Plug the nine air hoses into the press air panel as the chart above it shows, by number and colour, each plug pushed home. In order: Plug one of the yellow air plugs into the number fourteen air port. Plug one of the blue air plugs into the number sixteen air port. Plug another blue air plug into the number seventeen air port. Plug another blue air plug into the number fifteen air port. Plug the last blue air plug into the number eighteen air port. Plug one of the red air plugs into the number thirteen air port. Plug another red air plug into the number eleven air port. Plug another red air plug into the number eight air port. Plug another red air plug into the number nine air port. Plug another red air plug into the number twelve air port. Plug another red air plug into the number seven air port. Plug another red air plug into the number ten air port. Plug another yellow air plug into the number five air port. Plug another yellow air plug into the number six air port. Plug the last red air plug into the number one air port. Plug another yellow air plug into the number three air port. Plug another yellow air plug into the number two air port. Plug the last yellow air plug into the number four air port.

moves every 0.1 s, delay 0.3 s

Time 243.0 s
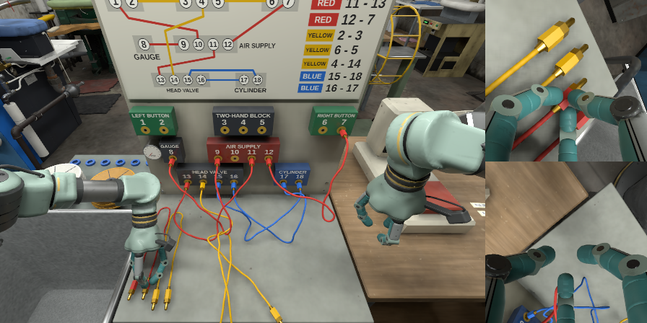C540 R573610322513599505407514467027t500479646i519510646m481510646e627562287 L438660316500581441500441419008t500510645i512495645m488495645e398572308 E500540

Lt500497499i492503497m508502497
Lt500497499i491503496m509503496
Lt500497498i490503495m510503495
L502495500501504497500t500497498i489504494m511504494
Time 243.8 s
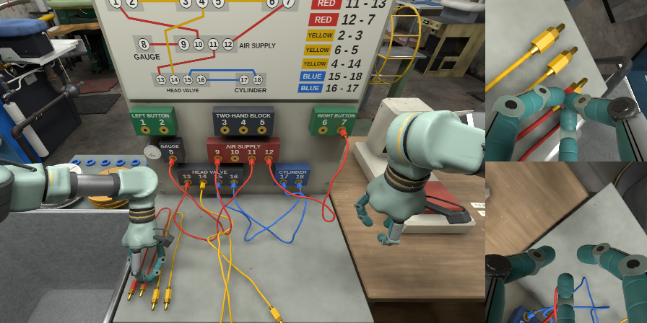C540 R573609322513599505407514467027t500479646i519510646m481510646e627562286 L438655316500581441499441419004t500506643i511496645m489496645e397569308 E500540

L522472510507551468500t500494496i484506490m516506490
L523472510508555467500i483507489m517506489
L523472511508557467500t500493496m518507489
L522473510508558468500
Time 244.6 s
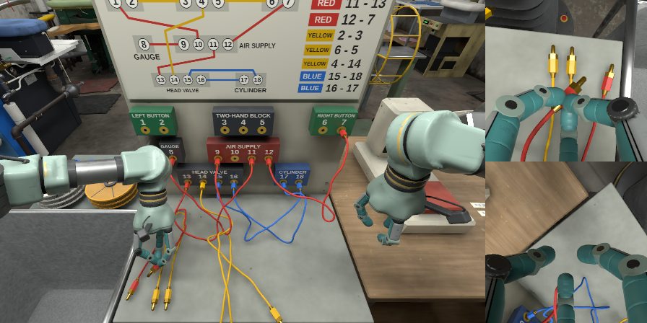C540 R573609322513599505407514467027t500479646i519510646m481510646e627562286 L449641322498588453414475455003t500504642i510496645m488497645e397568308 E500540

L520477510508562475500
L520478510508563477500e514512506
L520478510508563478500e515514506
L519479510508564480500
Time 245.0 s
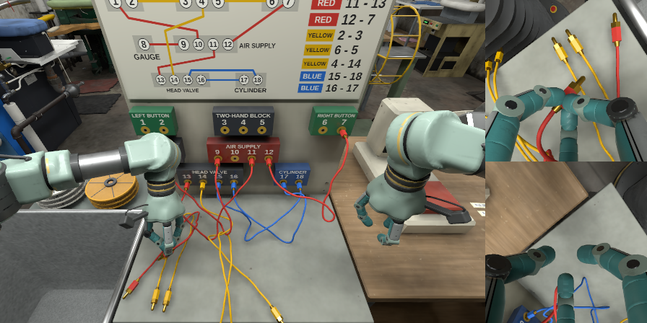C540 R573609322513599505407514467027t500479646i519510646m481510646e627562286 L455634325499592461401505516002t500504642i510496645m488497645e398569309 E500540

L519479510508565481500
L518480510508565482500
L518480510508566484500
L518482510508566486500
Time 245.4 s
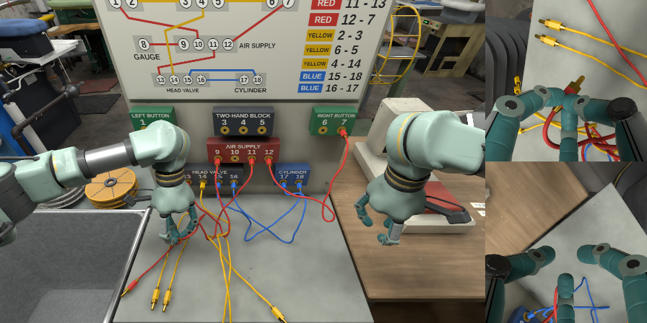C540 R573609322513599505407514467027t500479646i519510646m481510646e627562286 L462628329498596471436522574002t500504642i510496645m488497645e402573310 E500540

L517482509508566487500e518506507
L516483509508566489500e516500507
L516484509508566490500e514495507
L515484510508566492500e513493507
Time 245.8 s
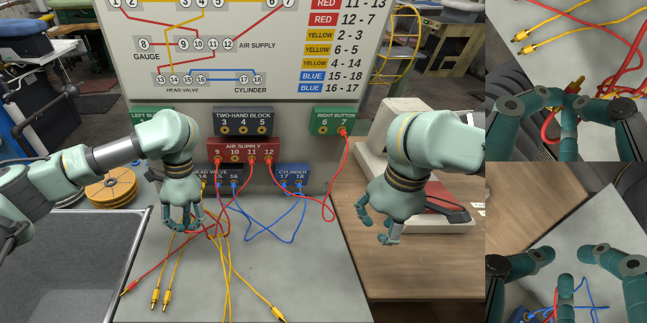C540 R573609322513599505407514467027t500479646i519510646m481510646e627562286 L467623332499598478493521597002t500504642i510496645m488497645e407576312 E500540

L515485509508566494500e514495507
L514486509508567495500e513497506
L514486509508567496500e515500506
L513487509508567498500e514502505
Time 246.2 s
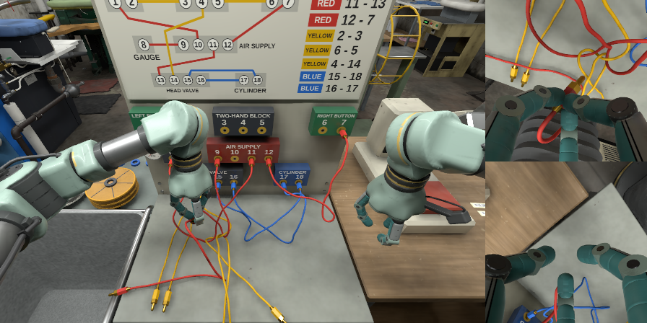C540 R573610322513599505407514467027t500479646i519510646m481510646e627562286 L472618336498599489567509574002t500504642i510496645m488497645e411575314 E500540

L513488509508567500500
L512489509508567502500
L512490509508567503500
L512490508508566505500
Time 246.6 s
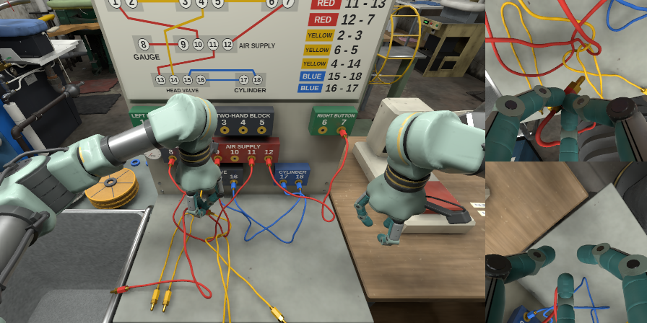C540 R573609322513599505407514467027t500479646i519510646m481510646e627562286 L477614340499600499599502514002t500504642i510496645m488497645e415574316 E500540

L510491506507554505500
L506494503505535503500
hold
hold
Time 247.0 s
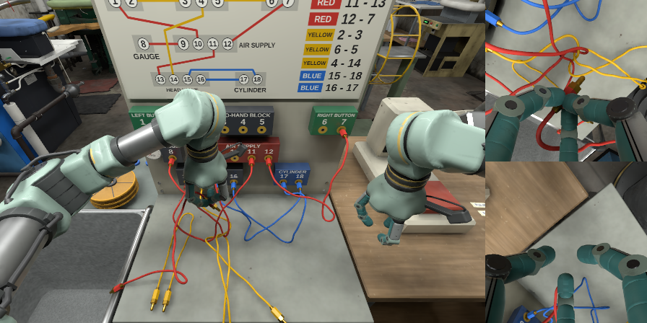C540 R573609322513599505407514467027t500479646i519510646m481510646e627562286 L481610343498600508584506446002t500504642i510496645m488497645e420577317 E500540

hold
hold
hold
hold
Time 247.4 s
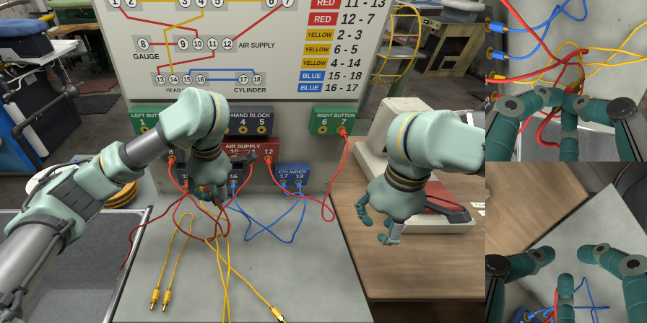C540 R573609322513599505407514467027t500479646i519510646m481510646e626562286 L483609344499599513564510424002t500504642i510496645m488497645e424582316 E500540

hold
hold
L498498498
hold
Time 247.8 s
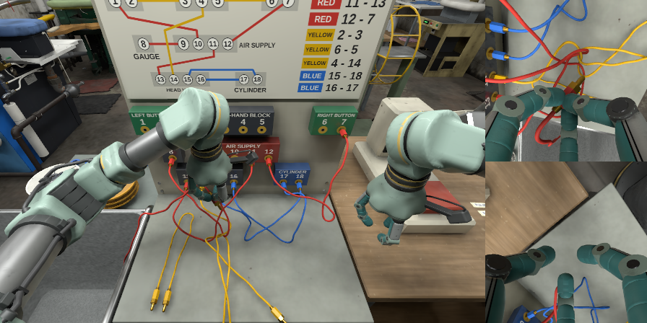C540 R573609322513599505407514467027t500479646i519510646m481510646e627562286 L483609344499599513564510424002t500504642i510496645m488497645e424582316 E500540

hold
hold
hold
hold
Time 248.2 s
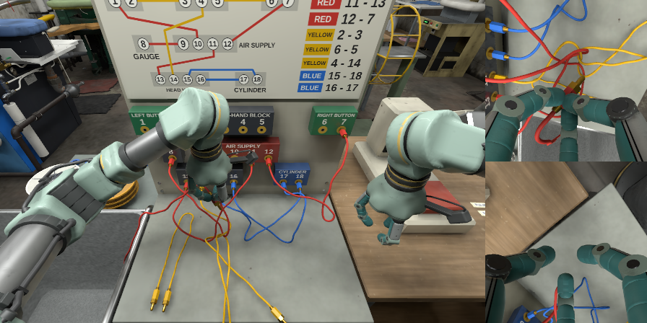C540 R573609322513599505407514467027t500479646i519510646m481510646e627562286 L483609344499599513564510424002t500504642i510496645m488497645e424582316 E500540

hold
hold
hold
hold
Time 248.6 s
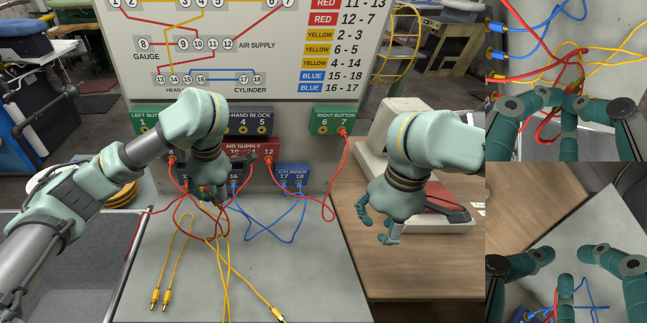C540 R573609322513599505407514467027t500479646i519510646m481510646e627562286 L483609344499599513564510424002t500504642i510496645m488497645e424582316 E500540

hold
hold
L501498497502490499500
L503498496505478497500
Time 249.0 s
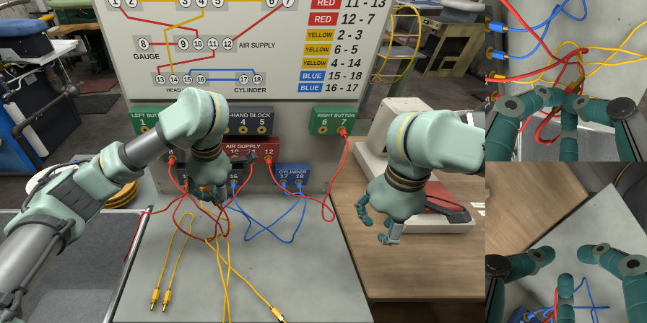C540 R573609322513599505407514467027t500479646i519510646m481510646e627562286 L483609344499599513564510424002t500504642i510496645m488497645e424582316 E500540

L506497496509463493500
L508496497511451490500e496488502
L510496498513442486500e495483503
L511496501514437483500e497480504
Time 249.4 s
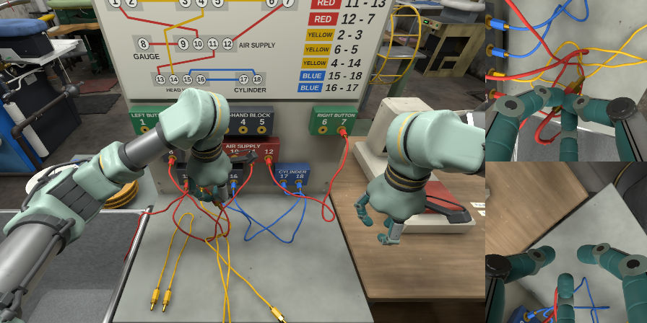C540 R573609322513599505407514467027t500479646i519510646m481510646e627562286 L483609344499599514569511429002t500504642i510496645m488497645e424581317 E500540

L511497504514436480500e499486503
L511498507514437478500e501493502
L510498511514438475500
L510499514514440473500
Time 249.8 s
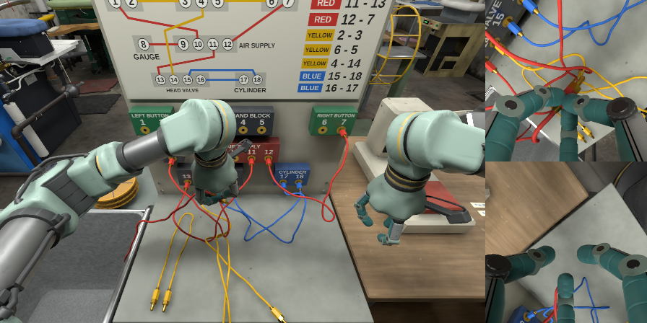C540 R573609322513599505407514467027t500479646i519510646m481510646e627562287 L486609344499597526597507477002t500504642i510496645m488497645e422577317 E500540

L510500518514440471500
L510500521513442469500e509509500
L510501525513443467500e510515499
L509502529513445467500e511521498
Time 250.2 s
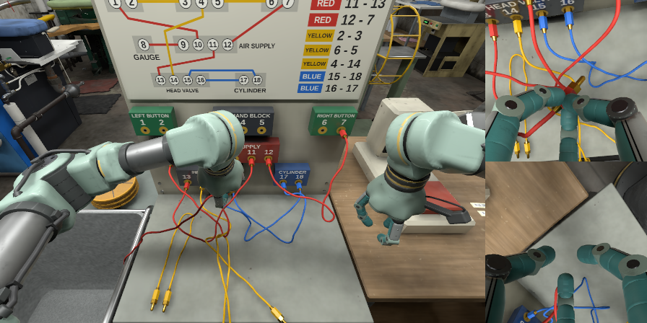C540 R573610322513599505407514467027t500479646i519510646m481510646e626562286 L490609348500592540589482541002t500504642i510496645m488497645e422574318 E500540

L507504532511454470500e512523497
L505505534509464476500
L502506532506477484500
L501505527
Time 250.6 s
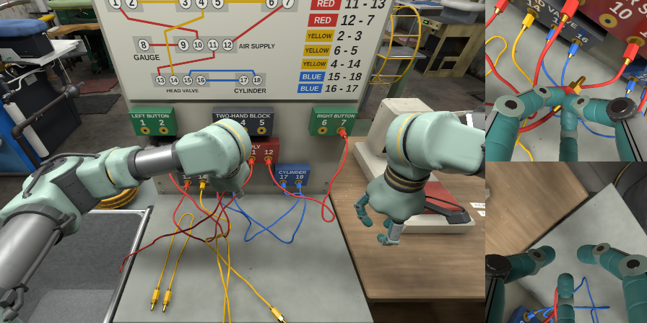C540 R573610322513599505407514467027t500479646i519510646m481510646e627563287 L493609356501585553540451578002t500504642i511496645m488497645e425577318 E500540

L500503517
hold
L499499502
hold
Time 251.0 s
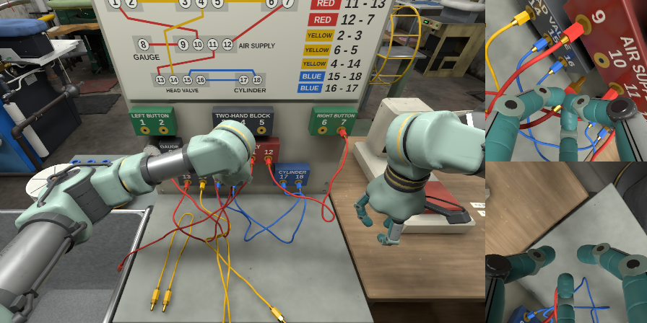C540 R573610322513599505407514467027t500479646i519510646m481510646e626562286 L494611366500581559502441580002t500504642i511497645m489497645e428582317 E500540

hold
hold
hold
hold
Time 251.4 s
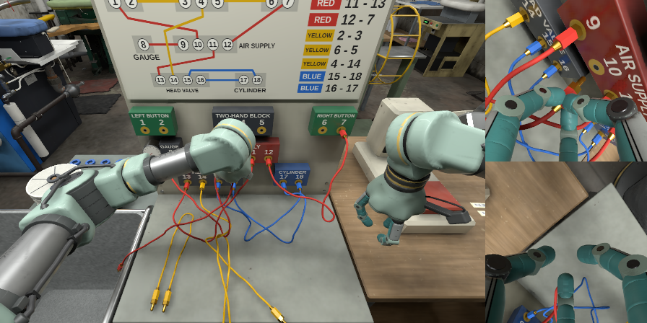C540 R573610322513599505407514467027t500479646i519510646m481510646e626562286 L495611369500580560501440580002t500504642i511497645m489497645e429583317 E500540

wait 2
L498498504502502500500
L497498509503504500500
L497499513
L497499514
L498498515
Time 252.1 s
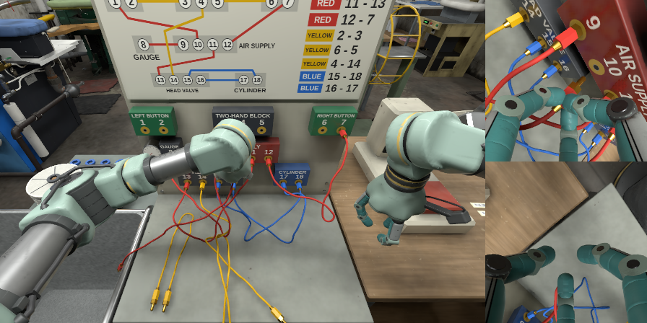C540 R573610322513599505407514467027t500479646i519510646m481510646e626562286 L495611369500580560502440580002t500504642i511497645m489497645e429583317 E500540

L499497515
L499497514
L498497512
L498497509
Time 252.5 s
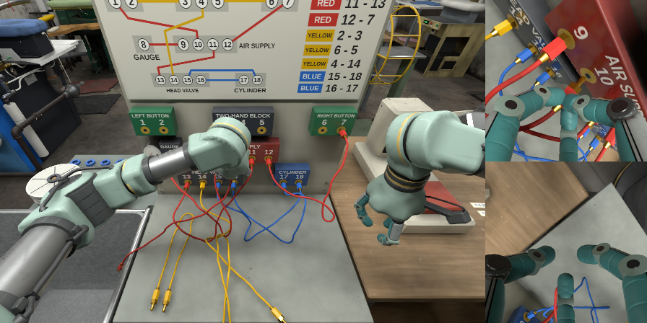C540 R573610322513599505407514467027t500479646i519510646m481510646e627562286 L494612373502579562504438579002t500504642i511497645m489497645e428584317 E500540

hold
hold
hold
hold
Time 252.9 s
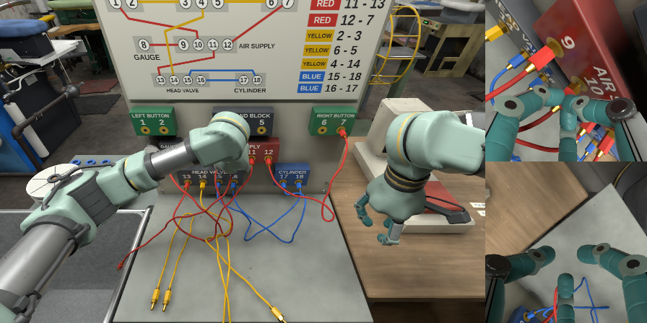C540 R573610322513599505407514467027t500479646i519510646m481510646e626562287 L494611378503579561504438579002t500503641i511496645m489496645e429584318 E500540

L498499502507499500500t500493495i479511485m521510485
L499499501514499500500t500486490i470516475m530515475
L499500500521498500500t500485489i469517474m531516474
L498499500525498500500i469517473m531516473
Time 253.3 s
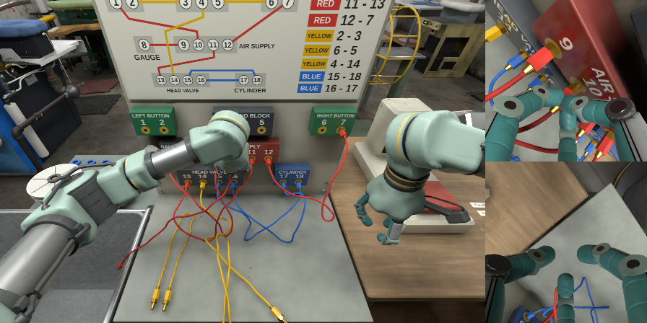C540 R573610322513599505407514467027t500479646i519510646m481510646e626563287 L494611378503579561504439579002t500503641i511495645m489496645e429583318 E500540

L498498502526498499500t500488491
L498497505523498499500
L498496508517498499500
L498495511509499500500
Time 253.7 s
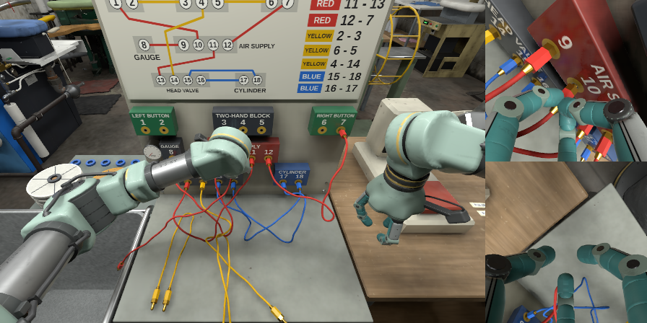C540 R573610322513599505407514467027t500479646i519510646m481510646e626563287 L494611378502568573504427568001t500499639i511495645m489495645e428588316 E500540

L497495513504499500500
L497494512500500500500
L497494511t500490493
L497494511499499500500
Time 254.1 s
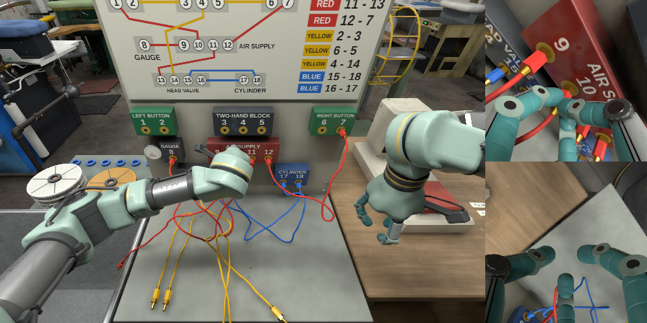C540 R573610323513599505407514467027t500479646i519510646m481510646e626563288 L495611379501554584502416554001t500498638i511495645m489495645e427593314 E500540

hold
L497495509501499500500
hold
hold
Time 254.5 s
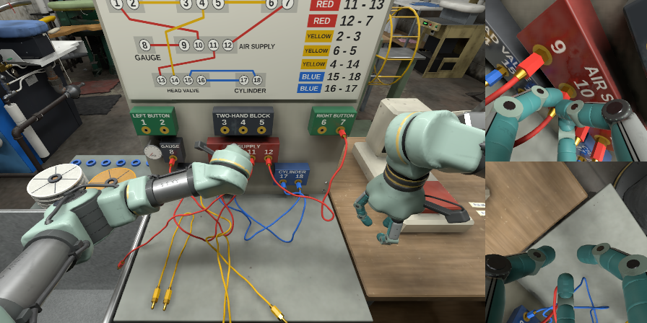C540 R573609323513599505407514467027t500479646i519510646m481510646e626563288 L495611381501556583503417556004t500496637i511494645m489494645e427591315 E500540

L498497502t500494496m531518473
L498498496t500503501i478513483m522512483
L499499495t500521508i498502496m502501496
L499498495t500528510i513492501m487492501
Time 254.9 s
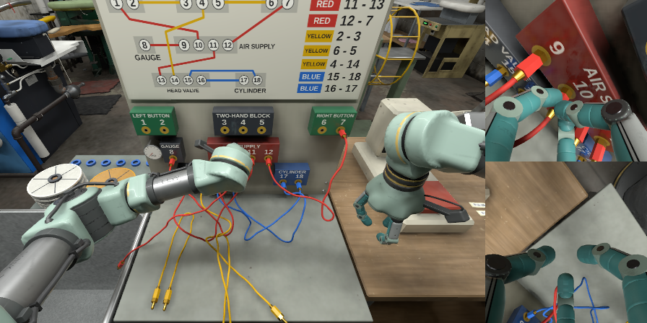C540 R573610323513599505407514467027t500479646i519510646m481510646e626563288 L495611381501557582503418557005t500495636i511493646m489494645e427591315 E500540

L499496492t500525508i516489502m484488502
L499495486t500517503i516489502m484489502
L496491477500500499500t500511501i507496501m493495501
R496498498500501500500 L493488468498499498500m498499500
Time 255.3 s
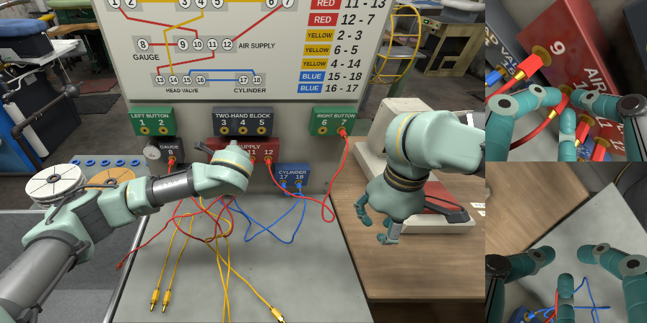C540 R573610322513599505407514467027t500479646i519510646m481510646e626562286 L494611379501556583502417556022t500518645i516491645m483491645e427592313 E500540

R485497498499508501500 L483486456495495495500t500502500
R468497497498516502500 L471484448491491492500
R447497495497528503500 L457485442487487488500e478510489
R429497494495537504500 L447486441484485485500t500497500i497502500m502501500e457477496
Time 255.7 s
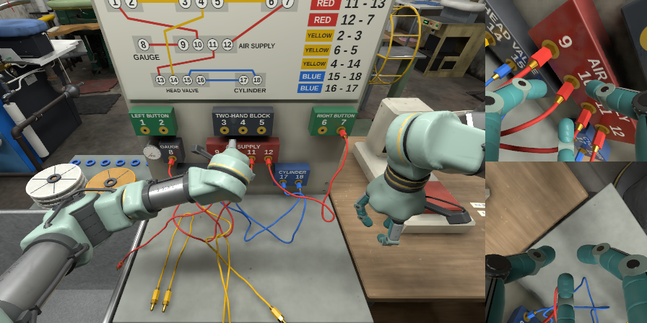C540 R573610322513599505407514467027t500479646i519510646m481510646e626562287 L494609373501556583501417556046t500531646i527485647m473484646e426593313 E500540

R417500493494544504500 L438487441481482484500t500490500i495503500m508505500e437437501
R411503492493548504500 L432488441480478484500t500496500e425412499
R409509492492550502500 L428490442478475484500t500495500i495503500m504502500e424415487
R409513492492550501500 L427492443477473485500t500499500i499501500e430433474
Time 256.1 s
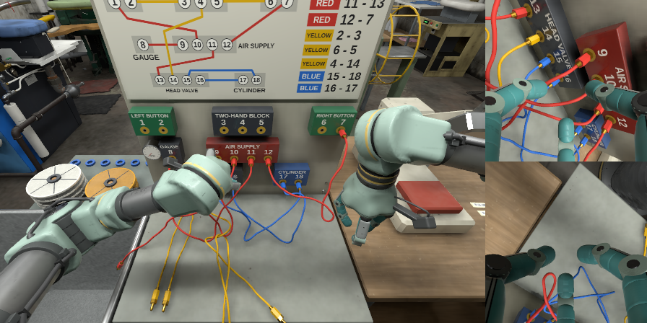C540 R561609321511599500401511489027t500479646i519510646m481510646e618559296 L484606358499565576487424564045t500530646i526485647m473485646e420596310 E500540

R411519492491549499500 L425492446476471486500t500493498i492505497m508504497e431452461
R412523493491548498500 L423493448475469487500t500498500i498501500m502501500
R413528494490548497500 L420493453475467488500t500494498i491505497m507504497
R412533494489547496500e426521520 L418495456475465489500t500501501i501499501m498499501
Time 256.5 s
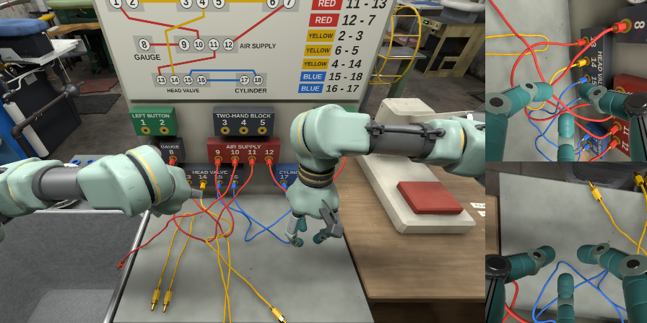C540 R531612318504599486411510543027t500479646i519510646m481510646e600555311 L461603338496581559456446572031t500523646i521488647m480488646e398571308 E500540

R414538495488546495500e426529514 L419497462476464492500t500502501
R416541495488545494500 L421498468477464494500
R419545495488544493500 L430498475480467496500m498499501
R422547496488542492500 L441499481483472498500
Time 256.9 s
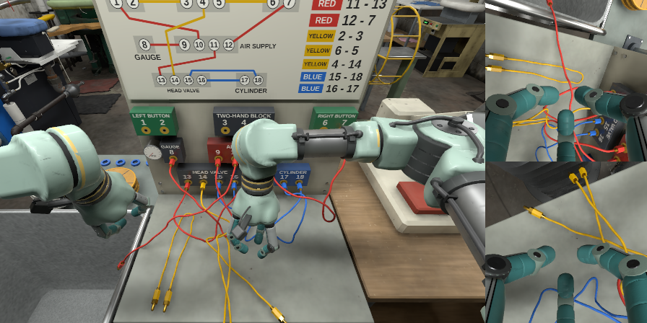C540 R504621317498597474443520580027t500479646i519510646m481510646e577557320 L436602324491594534428470562021t500519646i516491645m484491645e377561292 E500540

R424551496488540491500 L461499487489481499500
R426552497488539490500 L479499493
R435548497489534491500
R448540497491528493500 L499499498499499501500
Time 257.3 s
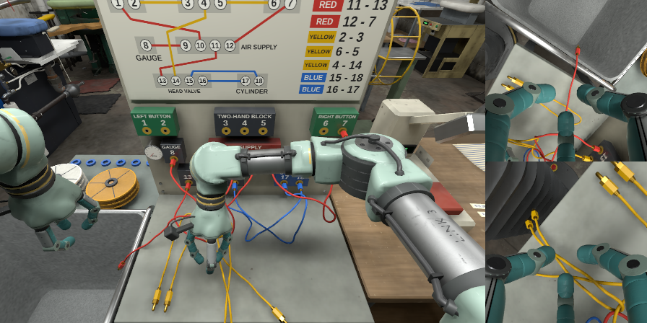C540 R479635315492593464486535592027t500479646i519510646m481510646e554567322 L415603316488599510409485539026t500521646i518490646m482489646e366557273 E500540

R467526498494518496500
L502498499
R495505499
hold
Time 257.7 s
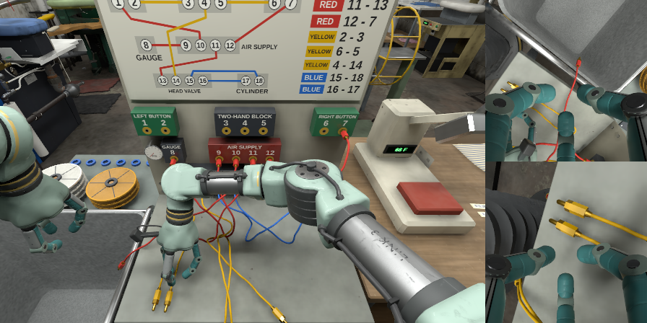C540 R459649315488589456522546586027t500479646i519510646m481510646e532577317 L411603315488599505407486534027t500521646i518490646m482489646e364556270 E500540

hold
hold
hold
hold
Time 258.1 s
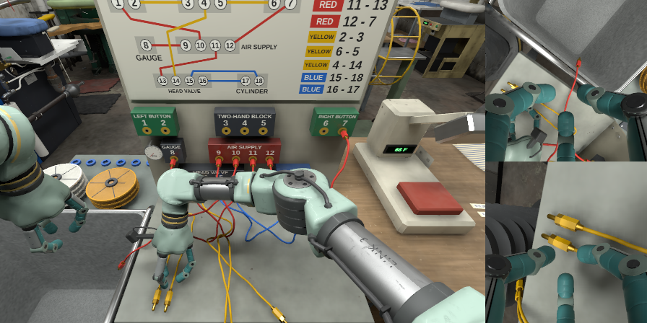C540 R456652315486588455527547584027t500479646i519510646m481510646e527580315 L411603315487599505407486534027t500521646i518490646m482489646e364556270 E500540

L502498499
R503498498 L503498499
hold
hold
hold
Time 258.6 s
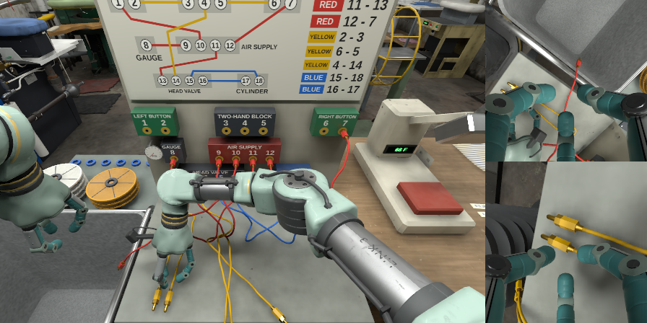C540 R456652315486588455527547584027t500479646i519510646m481510646e527580315 L411603315487599505407486534027t500521646i518490646m482489646e364556270 E500540

R501498499
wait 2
R499503489494500502500
R497508481489500503500
R497514478487500504500
R498516481490500503500
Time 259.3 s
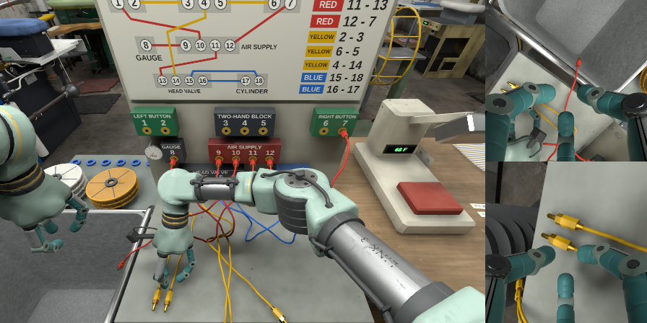C540 R456652315486588455527547584027t500479646i519510646m481510646e528580315 L412603315487599505407486534027t500521646i518490646m482489646e364556271 E500540

R499517489
R500515493
R501513497
R501510498
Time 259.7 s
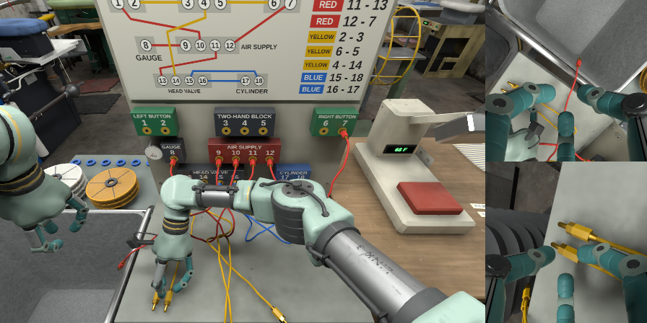C540 R455655309483582446525557578027t500479646i519510646m481510646e526586313 L412603315487599505407486534027t500521646i518490646m482489646e364556271 E500540

R501507498
hold
R502502499500500500500
R502501498i500502501m500502501
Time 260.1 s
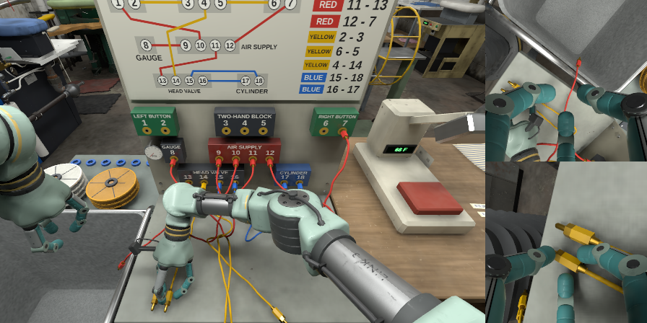C540 R454660308483581444525558577027t500479646i519510646m481510646e525589311 L412603315487599505407486534027t500521646i518490646m482489646e364556271 E500540

Ri500503501m500503501
Rt500504500i497501501m504501501
Ri496500501m504500501
Rt500504500m504500500
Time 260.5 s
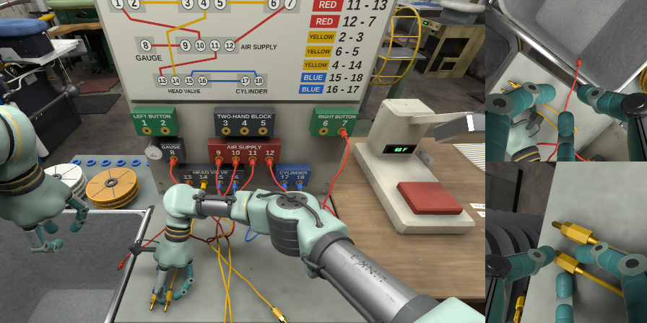C540 R454661308482581444525559577025t500479646i518508646m481508646e524590311 L412603315487599505407486534027t500521646i518490646m482489646e364556271 E500540

Rt500504500i496499500m505499500
Rt500504500i500502500m501502500
Rt500504500m500502500
Rt500504500
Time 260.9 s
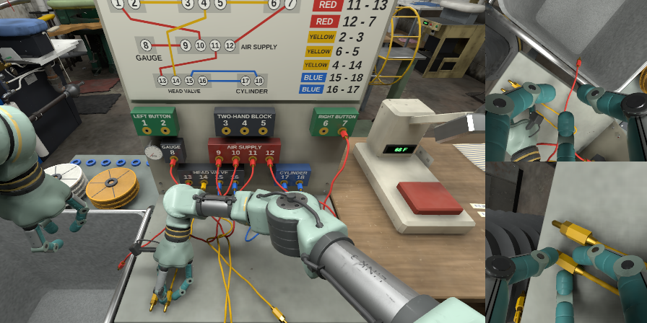C540 R454661308482581444525559577018t500483646i515507646m485507646e524590310 L412603315487599505407486534027t500521646i518490646m482489646e364556271 E500540

Rt500502499i496500499m504499499
Rt500504497i492497497m508497497
hold
R502499499t500504498
R502495499
R502490499i494499498m507498497
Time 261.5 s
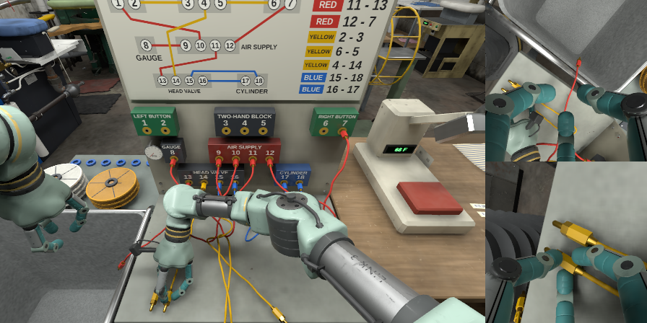C540 R454661308482581444525559577013t500488646i514506646m486506646e524590310 L412603315487599505407486534027t500521646i518490646m482489646e364556271 E500540

R502484499
R501481499
R501484498t500502500i494499498m506498498
Rt500502499i493498497m507498497
Rt500503498i492498496m508497496
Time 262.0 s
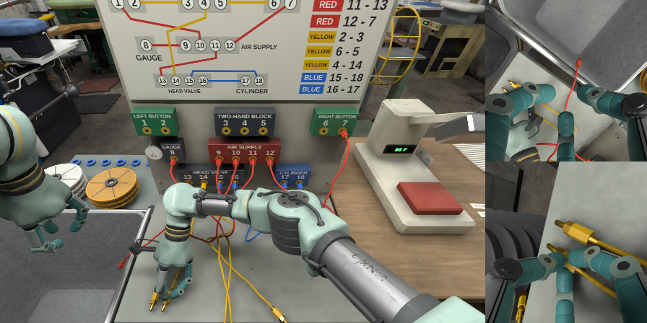C540 R454659308483581444525559577007t500491644i512505645m489505645e525589311 L412603315487599505407486534027t500521646i518490646m482489646e364556271 E500540

Ri491497496m509497496
Rt500503499i490497495m510496495
R503496499501499501500t500503499i489497495m511496494
R507486502504494503500t500504498i488496493m512496493
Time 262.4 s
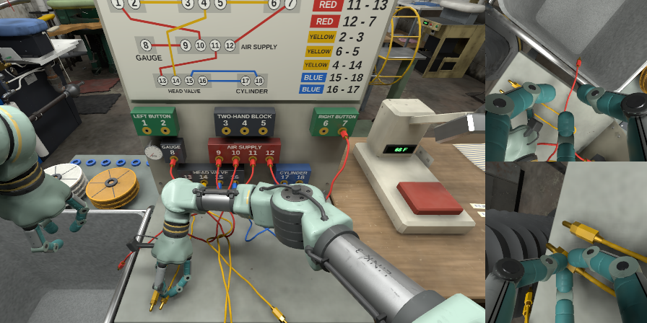C540 R454656308483581444525559577005t500493643i511504645m489504645e526587312 L412603315487599505407486534027t500521646i518490646m482489646e364556271 E500540

R513473506508488506500i487495493m513495493
R523455512514477511500t500505497i486495492m514495492
R532442517520467515500t500505497i485494491m515494491
R540433521525457518500t500506497i484494491m516494490
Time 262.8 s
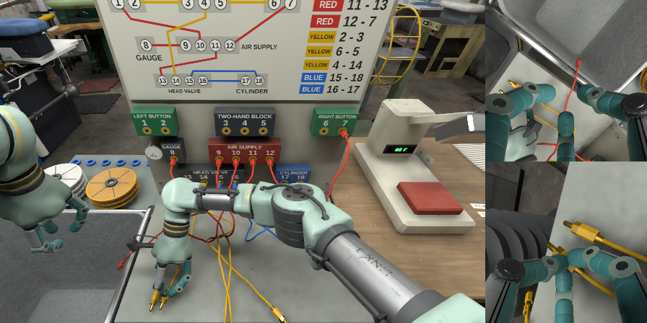C540 R455655308483581445523558578003t500494643i511504645m489504645e527586313 L412603315487599505407486534027t500521646i518490646m482489646e364556271 E500540

R543429524527451518500i483493490m517493490
R544429526528447516500t500506496i483493489m518493489
R543432527528445513500
R542436527527443510500
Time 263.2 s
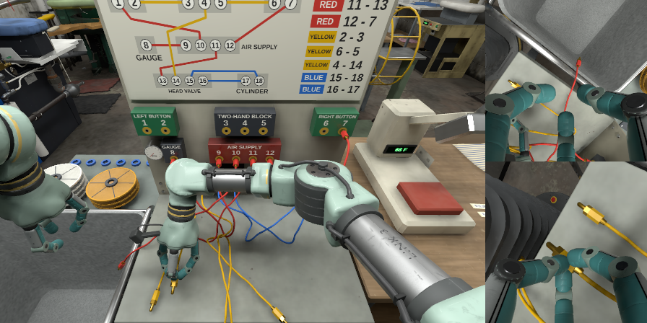C540 R463640313486588455492544589003t500495642i511503645m489503645e538576319 L412603315487599505407486534027t500521646i518490646m482489646e364556271 E500540

R542440528527442506500
R541444529526442503500e529471501
R541448530525441499500e525478500
R540452530525441496500
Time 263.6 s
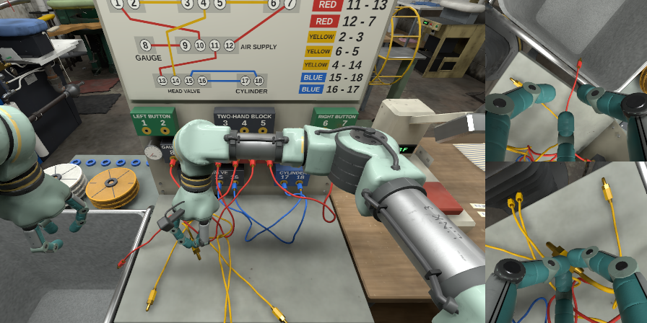C540 R475620322490597477438512577002t500496641i511503645m489503645e551562322 L412603315487599505407486534027t500521646i518490646m482489646e364556270 E500540

R539456531524440492500
R537461531524440489500
R536465531523441485500e518498498
R534469532522442482500e518505498
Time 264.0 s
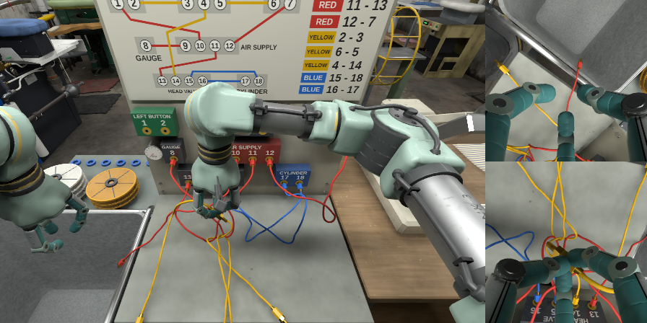C540 R488604332496600500404496527002t500496641i511503645m489503645e560554322 L412603315487599505407486534027t500521646i518490646m482489646e364556270 E500540

R533474532521443479500e516510498
R532478533520445475500e516509498
R531482533519447472500e516507498
R530486533518449470500e517510497
